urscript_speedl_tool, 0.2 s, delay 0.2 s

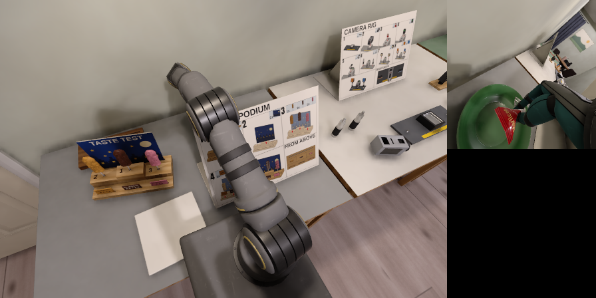R -42 617 619, 0 100 0, 92 0 39, 0, tips 5 32 104, 15 40 105, 5 38 52. Base. Head -23 55. Camera 722, 0 82 57, 100 0 0

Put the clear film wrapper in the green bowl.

speedl(in_tool([0.001, 0.008, 0.119, 0.00, 0.00, 0.00]), a=5)
rq_move(255)
set_thumb([0.000, 0.000, 0.000])
set_index([0.000, 0.000, 0.000])
set_middle([0.000, 0.000, 0.000])
set_base([0.000, 0.000, 0.00])
set_head([0.00, 0.00])
